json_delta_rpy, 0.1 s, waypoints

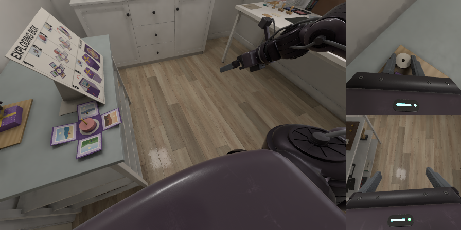R 424 -482 138, 68 0 -73, 0 -100 0, 110. L 762 495 26, 60 30 -74, 45 -89 0, 35. Base. Camera 118 -34 456, 51 -27 -82, -46 -89 0

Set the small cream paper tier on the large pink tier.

{"right": {"position": {"x": -0.2, "y": -0.4, "z": -0.4}, "rotation": {"roll": 0.0, "pitch": -0.1, "yaw": 0.0}}, "left": {"position": {"x": -0.8, "y": -0.5, "z": 0.1}, "rotation": {"roll": -0.3, "pitch": 0.1, "yaw": -0.4}, "grip": 0.29}, "base": {"forward": 0.1, "left": 0.0, "turn_left": 0.0}}
